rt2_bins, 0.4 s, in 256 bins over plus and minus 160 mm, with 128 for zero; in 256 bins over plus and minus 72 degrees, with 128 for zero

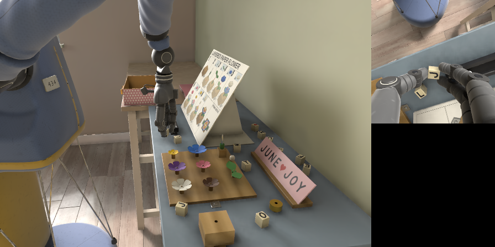R 510 16 837, 0 0 -100, 26 97 0, 18, tips 0 -21 177, 15 20 178, -15 19 178. Camera 590 -907 1235, -1 93 -38, 100 1 0

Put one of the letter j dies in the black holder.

0 128 139 161 128 128 140 250 128 128 128 128 128 128 128 128 128
